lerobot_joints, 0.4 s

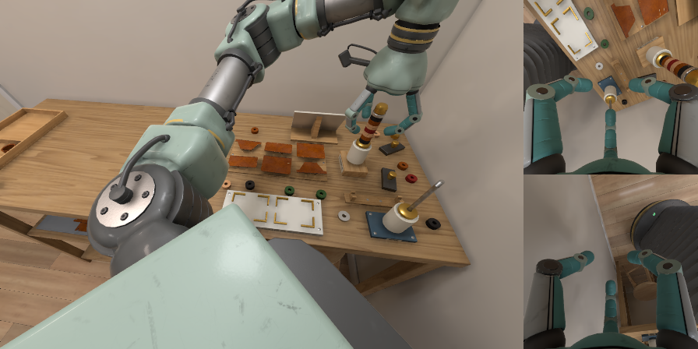R joints 107 127 -93 141 -136 132 56, 124 -491 114, 0 0 -100, 0 100 0, 56, tips 0 -36 147, 31 18 147, -31 18 147. L joints 102 39 -74 102 -130 141 57, 467 193 283, 2 -2 -100, 71 71 0, 57, tips 0 37 139, 32 -19 139, -32 -18 139. Torso joints 365. Base. Head 52 51. Camera 70 59 544, 39 50 -77, 79 -61 0
{"right_j1.pos": 106.9, "right_j2.pos": 126.8, "right_j3.pos": -92.9, "right_j4.pos": 140.7, "right_j5.pos": -136.5, "right_j6.pos": 132.0, "right_j7.pos": 56.1, "right_grip.pos": 39, "right_thumb_x.pos": 0.0, "right_thumb_y.pos": -36.0, "right_thumb_z.pos": 146.5, "right_index_x.pos": 31.2, "right_index_y.pos": 17.9, "right_index_z.pos": 146.6, "right_middle_x.pos": -31.2, "right_middle_y.pos": 17.9, "right_middle_z.pos": 146.6, "left_j1.pos": 102.5, "left_j2.pos": 39.0, "left_j3.pos": -73.7, "left_j4.pos": 101.8, "left_j5.pos": -129.9, "left_j6.pos": 141.0, "left_j7.pos": 57.1, "left_grip.pos": 40, "left_thumb_x.pos": 0.0, "left_thumb_y.pos": 36.8, "left_thumb_z.pos": 138.9, "left_index_x.pos": 31.6, "left_index_y.pos": -18.7, "left_index_z.pos": 138.5, "left_middle_x.pos": -31.6, "left_middle_y.pos": -18.5, "left_middle_z.pos": 138.5, "t1.pos": 364.8, "forward.pos": 0.0, "left.pos": 0.0, "turn_left.pos": 0.0, "pan.pos": 52.1, "tilt.pos": 50.7}

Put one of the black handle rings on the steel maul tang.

{"right_j1.pos": 106.9, "right_j2.pos": 126.8, "right_j3.pos": -92.9, "right_j4.pos": 140.7, "right_j5.pos": -136.5, "right_j6.pos": 132.0, "right_j7.pos": 56.1, "right_grip.pos": 39, "right_thumb_x.pos": 0.0, "right_thumb_y.pos": -35.6, "right_thumb_z.pos": 146.7, "right_index_x.pos": 31.6, "right_index_y.pos": 17.6, "right_index_z.pos": 146.8, "right_middle_x.pos": -31.6, "right_middle_y.pos": 17.6, "right_middle_z.pos": 146.7, "left_j1.pos": 102.5, "left_j2.pos": 39.0, "left_j3.pos": -73.8, "left_j4.pos": 101.7, "left_j5.pos": -129.9, "left_j6.pos": 141.0, "left_j7.pos": 57.1, "left_grip.pos": 79, "left_thumb_x.pos": 0.0, "left_thumb_y.pos": 72.1, "left_thumb_z.pos": 148.0, "left_index_x.pos": 60.6, "left_index_y.pos": -34.5, "left_index_z.pos": 147.5, "left_middle_x.pos": -60.6, "left_middle_y.pos": -34.8, "left_middle_z.pos": 147.6, "t1.pos": 364.8, "forward.pos": -0.1, "left.pos": 0.1, "turn_left.pos": 0.0, "pan.pos": 52.0, "tilt.pos": 50.7}
